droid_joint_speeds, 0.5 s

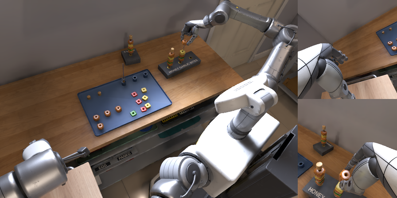R joints 58 100 -47 104 -75 54 -149, 565 -371 201, 2 34 -94, 100 -5 0, 14, tips 15 29 134, 17 71 136, 7 47 72, -11 45 64. L joints 124 128 -86 108 -75 90 -172, 359 504 324, 0 0 -100, -100 0 0, 104, tips 9 10 133, 25 -112 135, 6 -113 135, -11 -113 131. Torso joints 555. Camera 33 485 967, 39 -45 -80, -69 -72 6

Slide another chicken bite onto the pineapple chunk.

[-0.13, -0.01, -0.05, 0.05, -0.05, -0.17, 0.01, 1.00, 0.000, 0.000, 0.000, 0.000, 0.000, 0.000, 0.000, 0.000, 0.000, 0.000, 0.000, 0.000, 0.00, 0.00, 0.00, 0.00, 0.00, 0.00, 0.00, 0.00, 0.000, 0.000, 0.000, 0.000, 0.000, 0.000, 0.000, 0.000, 0.000, 0.000, 0.000, 0.000, 0.000]
